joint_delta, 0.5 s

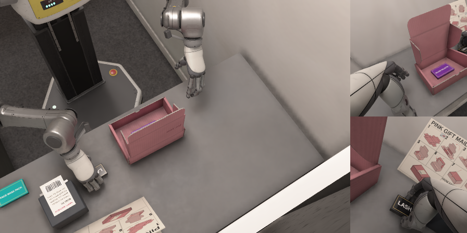R joints 11 33 -37 113 7 -72 55, 564 -222 873, 1 9 -100, 100 -8 0, 42, tips 14 21 134, 25 79 135, 6 80 135, -11 80 132. L joints 5 34 -17 136 33 -86 38, 488 219 988, -10 -26 -96, -98 16 6, 104, tips 9 10 133, 25 -112 135, 6 -112 136, -12 -113 132. Torso joints 854. Base. Camera 958 -236 2170, -29 27 -92, 59 80 5

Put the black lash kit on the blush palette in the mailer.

R509507509531516466498485t500509499i500496499m500498499r500498499 Lt500500500i500500500m500500500r500500500
